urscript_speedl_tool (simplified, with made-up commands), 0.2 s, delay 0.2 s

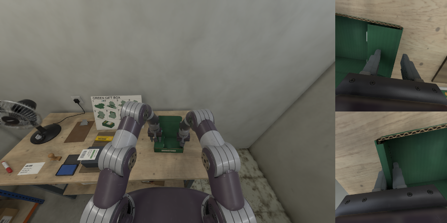R 114 802 471, 0 100 0, -100 0 2, 13. L -89 746 473, 0 100 0, -100 0 3, 50. Base. Camera 818, 0 69 73, 100 0 0

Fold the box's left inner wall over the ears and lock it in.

right: speedl(in_tool([0.000, 0.000, 0.000, 0.00, 0.00, 0.00]), a=5)
right: rq_move(244)
left: speedl(in_tool([0.000, 0.000, 0.000, 0.00, 0.00, 0.00]), a=5)
left: rq_move(127)
set_base([0.000, 0.000, 0.00])
